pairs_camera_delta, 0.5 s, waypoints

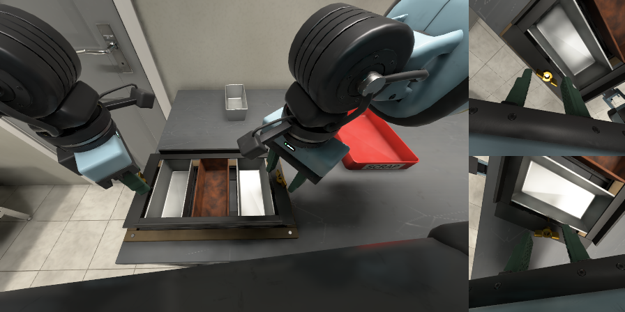R 94 39 308, 0 60 80, -63 -62 47, 46. L -189 43 304, 1 59 81, 62 63 -47, 45. Base. Head -6 53. Camera 363, 0 -60 -80

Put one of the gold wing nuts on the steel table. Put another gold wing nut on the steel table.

R: position x=+0 y=+0 z=+0 rotation rx=-0.1 ry=+38.4 rz=+51.3 | L: position x=+0 y=+0 z=+1 rotation rx=+0.3 ry=+38.2 rz=+51.4 | base forward=+0 left=+0 turn_left=+0.0 | head pan=+0.1 tilt=+0.0
